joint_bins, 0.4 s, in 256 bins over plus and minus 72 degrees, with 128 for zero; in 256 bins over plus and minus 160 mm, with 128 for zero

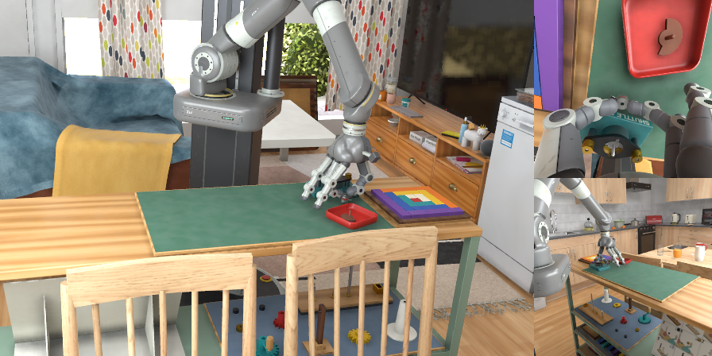R joints -79 41 -25 98 6 53 76, 348 519 869, 3 -3 -100, 73 -69 4, 13, tips 0 -20 158, 30 106 171, 0 16 160, -30 106 171. Torso joints 743. Base. Camera 1933 750 1494, -90 -26 -35, -29 95 6

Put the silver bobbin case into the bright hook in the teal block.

132 114 137 135 114 129 93 0 128 128 128 128 124 130 128 128 128 128 124 130 128 128 128 128
